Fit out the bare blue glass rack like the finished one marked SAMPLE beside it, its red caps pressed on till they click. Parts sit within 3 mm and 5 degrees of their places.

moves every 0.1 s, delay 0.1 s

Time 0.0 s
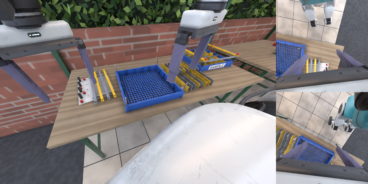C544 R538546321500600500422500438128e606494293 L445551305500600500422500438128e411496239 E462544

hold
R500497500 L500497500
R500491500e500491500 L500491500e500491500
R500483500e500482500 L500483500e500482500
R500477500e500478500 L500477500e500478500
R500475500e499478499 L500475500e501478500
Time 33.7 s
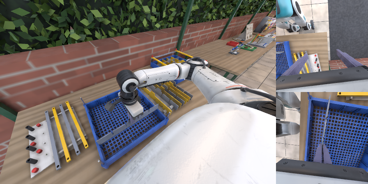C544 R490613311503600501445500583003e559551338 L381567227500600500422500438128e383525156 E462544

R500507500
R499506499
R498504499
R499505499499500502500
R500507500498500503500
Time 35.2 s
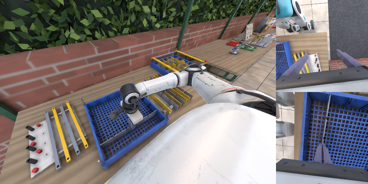C544 R490628311500600500445500583003e560558336 L381567227500600500422500438128e383525156 E462544

hold
R500500500500500500500
hold
hold
hold
R500500500500500500519
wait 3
R500497500
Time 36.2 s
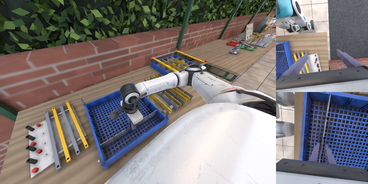C544 R490628311500600500445500583022e560558336 L382567227500600500422500438128e383525156 E462544

R500489500
R501477501500501500500
R503462503500503500500
R506456510500508500500
R513467524500518499500
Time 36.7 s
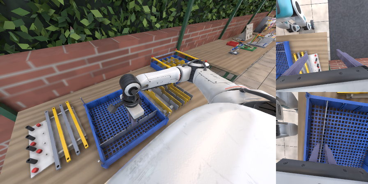C544 R491615312500600500448500585022e561553337 L382567227500600500422500438128e383525156 E462544

R520481535500527499500
R524493539500530500500
R526500540500531500500
R527502540500531500500
R529502541500530500500
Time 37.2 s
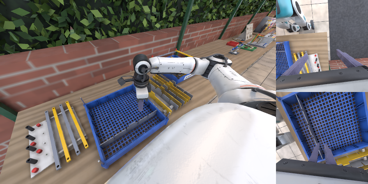C544 R503608331500600500498500600022e576547334 L382567227500600500422500438128e383525156 E462544

R533502543501530500500
R535502546501530500500
R537502550500530500500
R537502553500528500500
R537502554501526499500
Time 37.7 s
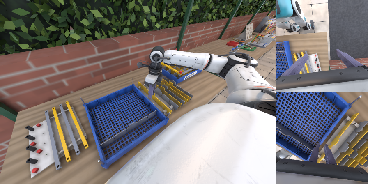C544 R522609357500600499553501585022e590543328 L382567227500600500422500438128e383525156 E462544

R536504552501524499500
R532510547501522500500e499498501
R525515537501517500500
R514518521502509499500
R505517508501503499500
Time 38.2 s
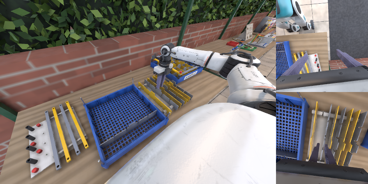C544 R539614381499600499582501558022e591543327 L381567227500600500422500438128e383525156 E462544

R500509503
R499503500
hold
hold
hold
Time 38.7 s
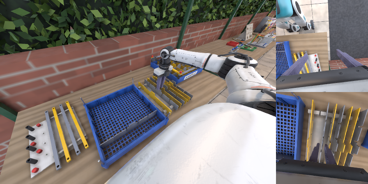C544 R539618382500600500582500557022e590544327 L382567227500600500422500438128e383525156 E462544

R501506500
R501512499501500500500
R501518499
R500521500
R500520500
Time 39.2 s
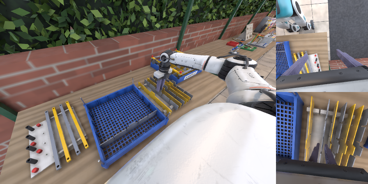C544 R540624382500600500582500557022e590545327 L382567227500600500422500438128e383525156 E462544

R500515500
R500508500
hold
hold
R501500500500500500478
hold
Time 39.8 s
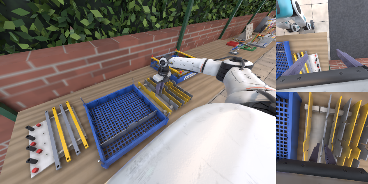C544 R540629382500600501582500557022e590547327 L382567227500600500422500438128e383525156 E462544

R500500500
hold
hold
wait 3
R500490500
R500478500
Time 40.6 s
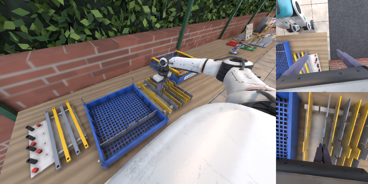C544 R540629382500600501582500557003e590547327 L382567227500600500422500438128e383525156 E462544

R500462500
R499449500
R499440499
R496438495499497500500
R483448483499489500500
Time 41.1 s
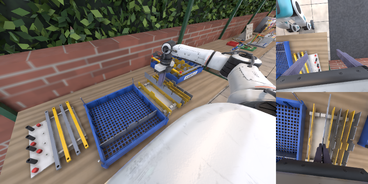C544 R539607382500600501582500557003e591542327 L382567227500600500422500438128e383525156 E462544

R468463470499480499500
R458481461499474499500
R453495457499471499500e485500509
R454503456499470499500e480500511
R455506457499469500500
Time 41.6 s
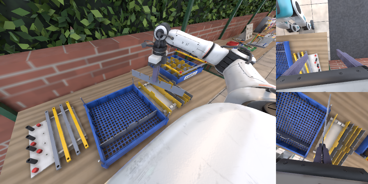C544 R522590365501600501555499584003e586540330 L382567227500600500422500438128e383525156 E462544

R458508460499469500500
R460510463499469500500
R461511464499469500500
R462511465499469499500
R462510466500469499500
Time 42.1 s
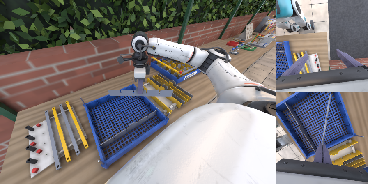C544 R499594344502600501498499600003e571542337 L382567227500600500422500438128e383525156 E462544

R464512469500470500500
R470521473500474500500
R476529479500480500500
R486529488499488500500
R494523495499495501500
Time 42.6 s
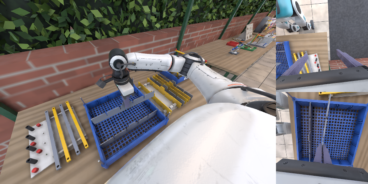C544 R481604328504600503449500586003e552548339 L382567227500600500422500438128e383525156 E462544

R499516499
R500510500
R500506500
R500503500
hold
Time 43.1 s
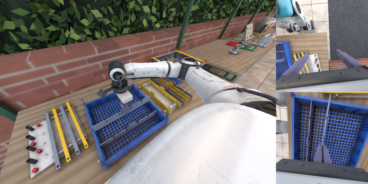C544 R480613327503600502445500583003e552552338 L382567227500600500422500438128e383525156 E462544

hold
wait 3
R500502500
R500505500500499499500
R500507500
R500507500500500500500
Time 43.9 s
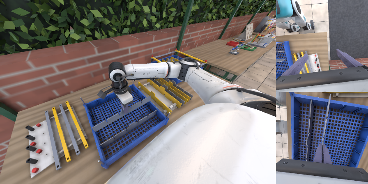C544 R480614327503600502444500583003e551552338 L382567227500600500422500438128e383525156 E462544

R499506499
R498504498
R498505499499500502500
R500507500498500503500
R501507501
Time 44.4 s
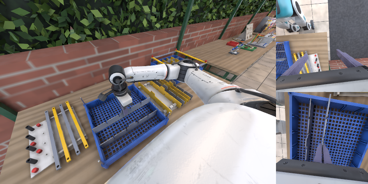C544 R479617326502600501444500583003e552554338 L382567227500600500422500438128e383525156 E462544

R501508501
R501513500
R501517500
R500518500
R500516500
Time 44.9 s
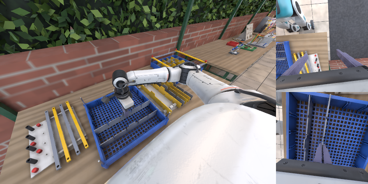C544 R480624326501600500444500583003e554557337 L382567227500600500422500438128e383525156 E462544

R500511500
R500506501
R500503500
hold
hold
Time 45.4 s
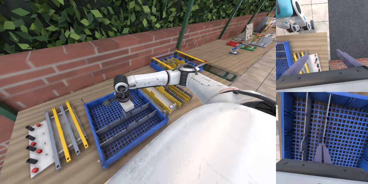C544 R480629327500600499444500583003e554559337 L381567227500600500422500438128e383525156 E462544

R500501500500500499519
hold
hold
hold
hold
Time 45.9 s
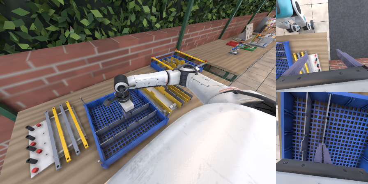C544 R479629327500600499445501583009e554559337 L382567227500600500422500438128e383525156 E462544

R500501500
R500498500
R500490500
R500479500e500489503
R502463502500502500500e503481505
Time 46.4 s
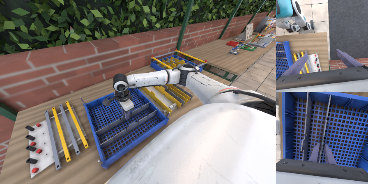C544 R480626326501600499444501583022e554558337 L382567227500600500422500438128e383525156 E462544

R507452506500505500500
R520460518500515500500
R534475531500525500500
R542489537500530500500
R544498539500531500500
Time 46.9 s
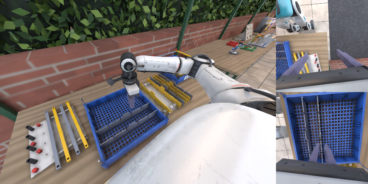C544 R490607336500600500470500595022e563549338 L382567227500600500422500438128e383525156 E462544

R545502540500532499500
R547502541500532499500
R549502542501531500500
R550502544501530500500
R550502545500529499500
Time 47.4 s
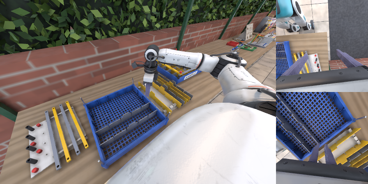C544 R516608359500600500529500596022e584545331 L382567227500600500422500438128e383525156 E462544

R550502545500528499500
R550501544501526500500
R550502543501524500500
R547507541501522499500
R540513536501519499500
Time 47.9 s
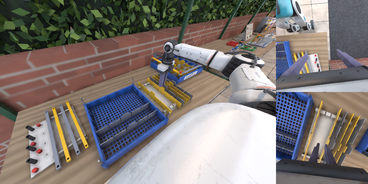C544 R544609383500600499572501569022e593542326 L381567227500600500422500438128e383525156 E462544

R525518523501512499500
R511519510501505499500
R502512503
R499504501
hold
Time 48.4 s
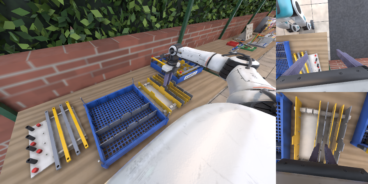C544 R554617391500600500582500557022e591544326 L382567227500600500422500438128e383525156 E462544

hold
hold
R500506500
R499514500e500500499
R499520500500500501500e499502500
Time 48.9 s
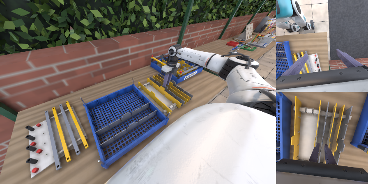C544 R554619391501600500582499557022e591545327 L382567227500600500422500438128e383525156 E462544

R499521500e498504501
R500520500
R500516501
R500509500
hold
